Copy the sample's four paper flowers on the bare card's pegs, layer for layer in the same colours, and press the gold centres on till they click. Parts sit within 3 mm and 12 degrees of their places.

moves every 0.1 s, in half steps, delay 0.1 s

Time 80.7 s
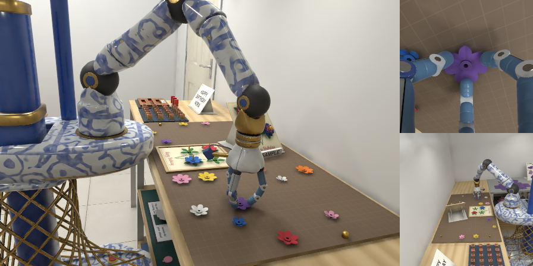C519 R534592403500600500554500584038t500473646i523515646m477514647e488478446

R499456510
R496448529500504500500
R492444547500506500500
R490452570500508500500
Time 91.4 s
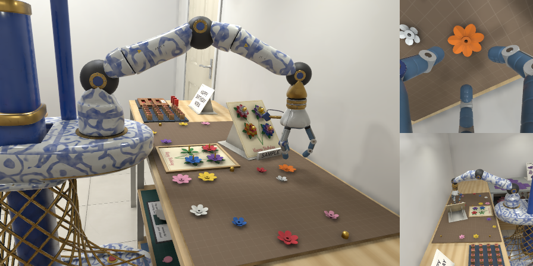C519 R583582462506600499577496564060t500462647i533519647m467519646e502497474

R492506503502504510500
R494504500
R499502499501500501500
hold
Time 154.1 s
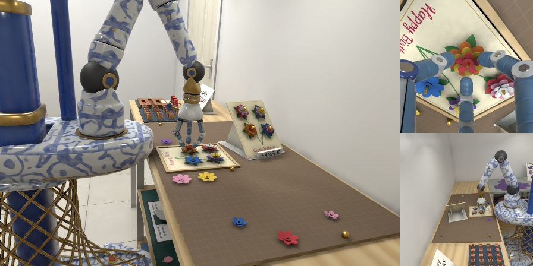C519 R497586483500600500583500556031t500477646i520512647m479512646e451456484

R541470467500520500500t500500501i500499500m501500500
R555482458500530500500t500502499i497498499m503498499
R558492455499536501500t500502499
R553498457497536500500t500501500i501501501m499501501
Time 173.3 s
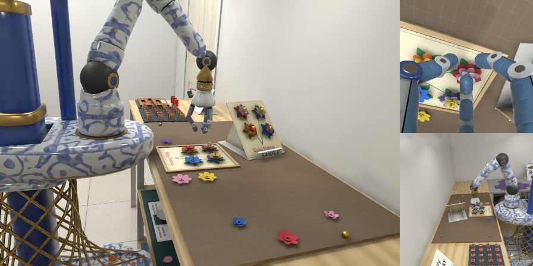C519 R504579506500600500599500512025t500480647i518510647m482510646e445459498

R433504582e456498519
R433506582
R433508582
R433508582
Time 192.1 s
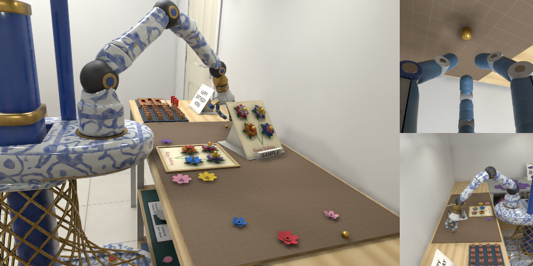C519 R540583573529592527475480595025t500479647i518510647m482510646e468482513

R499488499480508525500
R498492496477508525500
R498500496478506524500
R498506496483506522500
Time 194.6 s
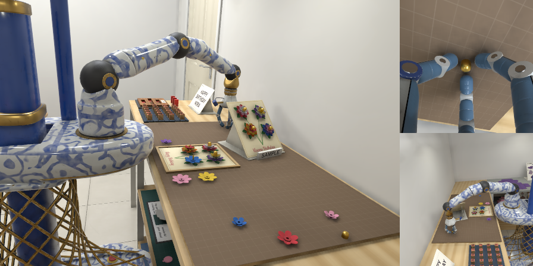C519 R538595571500600500487500599025t500480647i518510647m482510646e479506522

Rt500505500i496498500
Rt500505500i496497500m504498500
Rt500505500i496497500m504498500
Rt500505500i496497500m504498500
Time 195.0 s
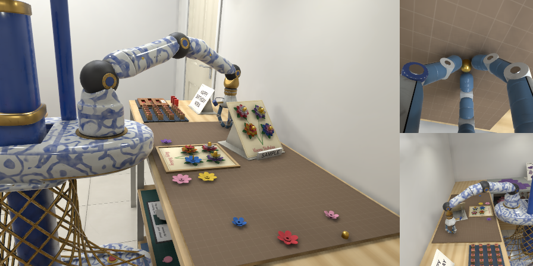C519 R538595571500600500487500599013t500487647i513507647m487508646e479506522

Rt500505500i495498500m504497500
Rt500502498i496498498m503498498
Rt500508495i489494493m510494494
Rt500513492i483490488m516490489
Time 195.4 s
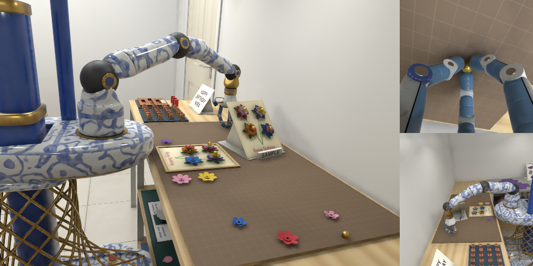C519 R538595571500600500487500599009t500489646i511506647m488507646e479506522

Rt500515492i482489488m518490488
Ri483490489
hold
hold
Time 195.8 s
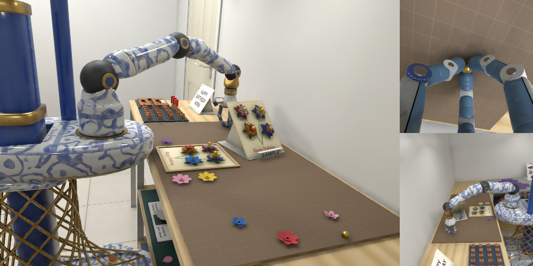C519 R538595571500600500487500599007t500489646i510506646m489506646e479506522

R500490500
R499478499e490490505
R497462494e487478502
R492450488e487462493
R484444467500498500500
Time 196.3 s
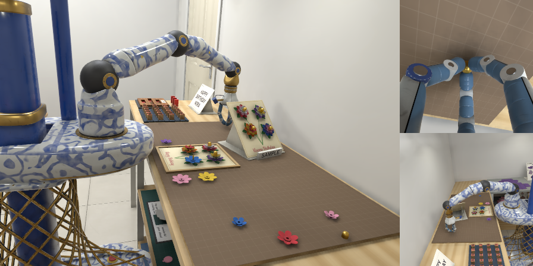C519 R538589571500600500487500599007t500489646i510506646m489506646e477501521

R474444446
R463452425499498501500
R458464410497498500500
R456478403497496500500
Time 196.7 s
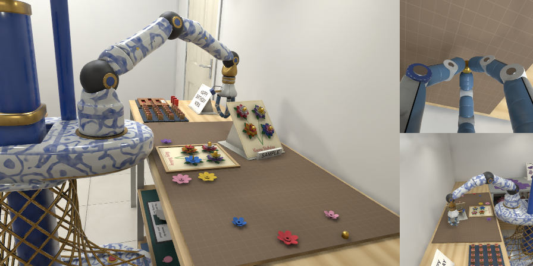C519 R532578558500600501486499599007t500489646i510506646m489506646e469482513

R453488400499496501500
R453494400499496501500
R453498400499496501500
R453500400499496501500
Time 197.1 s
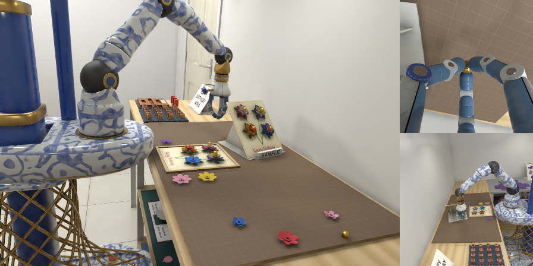C519 R522576537501600501483499599007t500490646i510506646m489506646e462468501

R453500400499496501500
R453500400
R453500400499496501500
R453500400e468470452
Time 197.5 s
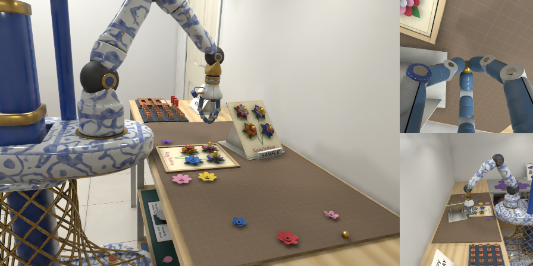C519 R512576516501600501481499598007t500490646i510506646m489506646e455459489

R455498401499496501500
R456498408
R461500415
R467500429496498502500
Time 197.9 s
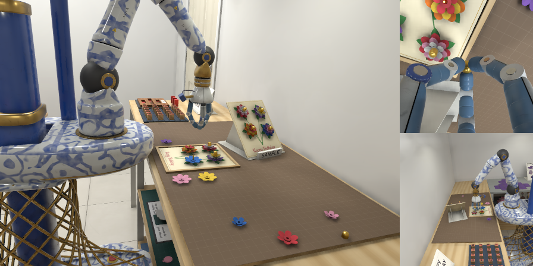C519 R503576495501600501478499598007t500490646i510506646m489506646e448453478

R475500444
R483500463
R489500476500500500500i484489489m518491489
R495500487
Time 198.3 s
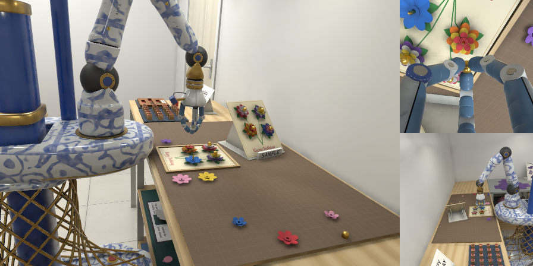C519 R498576485500600500478500597007t500490646i510506646m489506646e445452473

hold
hold
hold
R499508499
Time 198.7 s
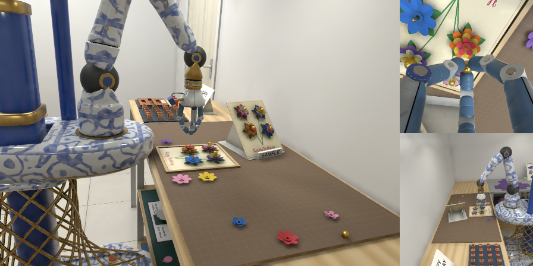C519 R498576483500600500478500597007t500489646i510505646m489507646e445452473

R500516497
R500528497
R500536497
R499538499
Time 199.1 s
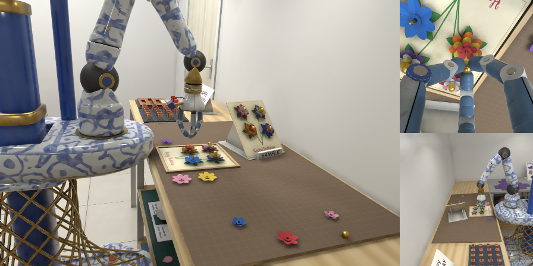C519 R498581483500600500478500597007t500489646i510505646m489507646e448452475

R500534500
R500526500
R500518500
R499514499
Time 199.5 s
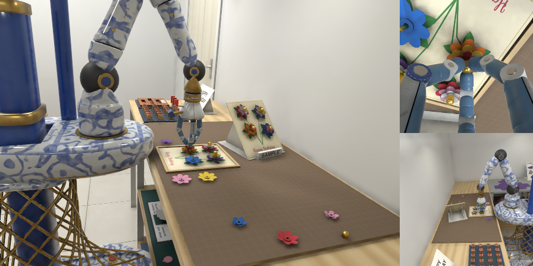C519 R498588483500600500478500597007t500489646i510505646m489507646e455456479

R500514500
R500514500
R500516500
R499520501
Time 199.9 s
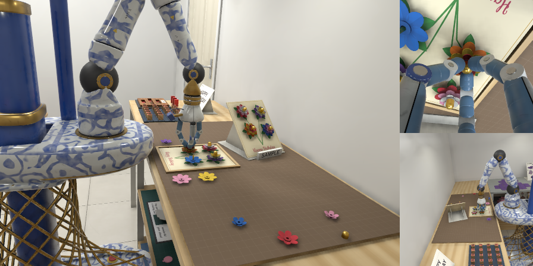C519 R498589483501600500478500597007t500490645i511505645m490507645e457456479

R499522501t500513493i482491489m517489489
R499522501
hold
hold
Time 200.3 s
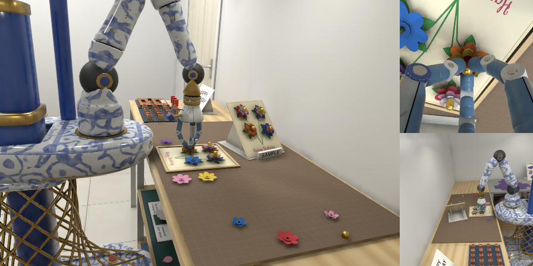C519 R498589483501600500478500597007t500490645i510506645m489507645e457456479

hold
hold
hold
hold
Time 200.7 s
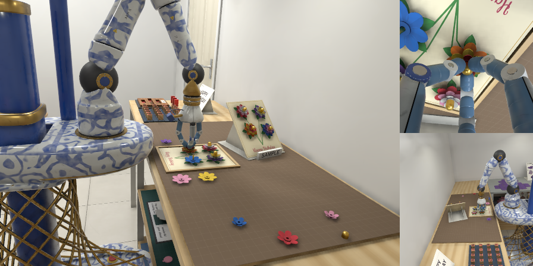C519 R498589483501600500478500597007t500490645i510506645m489507645e457456479

hold
hold
R499504501
R499488501
